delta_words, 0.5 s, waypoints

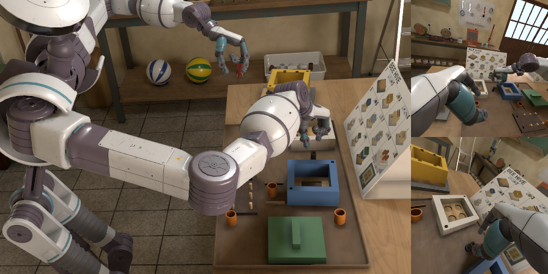R 260 946 1295, -1 100 0, 84 1 54, 17, tips 21 32 154, 23 84 155, 9 55 93. L 23 781 1527, 2 75 -66, -100 0 -3, 25, tips 21 -27 153, 22 -89 155, 9 -54 93. Base. Camera 1054, -6 57 82, 99 10 0

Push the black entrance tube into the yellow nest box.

R right 6 down 55 near 5 tipright 1 open 1t500500500i500500500m500500500 L right 0t500500500i500500500m500500500 B500500500
